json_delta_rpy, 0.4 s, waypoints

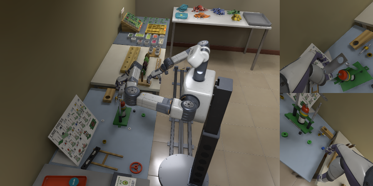R 420 -356 946, 2 -5 -100, 96 28 0, 81, tips 15 -1 124, 24 95 125, 6 95 125, -10 40 66, -21 39 59. L 599 -44 1049, -1 16 -99, -98 -22 -3, 28, tips 16 -24 124, 25 -67 126, 8 -67 126, -10 -43 56, -22 -42 51. Base. Camera 26 1223 2088, 25 -75 -62, -94 -33 2

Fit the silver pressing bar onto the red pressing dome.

{"right": {"position": {"x": -0.4, "y": 0.4, "z": 0.5}, "thumb": {"thumb_x": 0.0, "thumb_y": -0.2, "thumb_z": 0.0}, "index": {"index_x": 0.0, "index_y": 0.9, "index_z": 0.0}, "middle": {"middle_x": 0.0, "middle_y": 0.6, "middle_z": -0.1}, "ring": {"ring_x": 0.0, "ring_y": -0.1, "ring_z": 0.2}, "little": {"little_x": 0.6, "little_y": -0.1, "little_z": 0.1}}, "left": {"position": {"x": -0.7, "y": 2.1, "z": -54.5}, "rotation": {"roll": 0.1, "pitch": 0.0, "yaw": -1.9}, "grip": 0.14, "thumb": {"thumb_x": 5.1, "thumb_y": -41.1, "thumb_z": -18.9}, "index": {"index_x": -4.2, "index_y": 21.0, "index_z": -7.7}, "middle": {"middle_x": -2.8, "middle_y": 21.8, "middle_z": -10.5}, "ring": {"ring_x": -0.1, "ring_y": -0.3, "ring_z": -0.3}, "little": {"little_x": 0.5, "little_y": 0.4, "little_z": 0.4}}, "base": {"forward": 0.0, "left": 0.1, "turn_left": 0.0}}
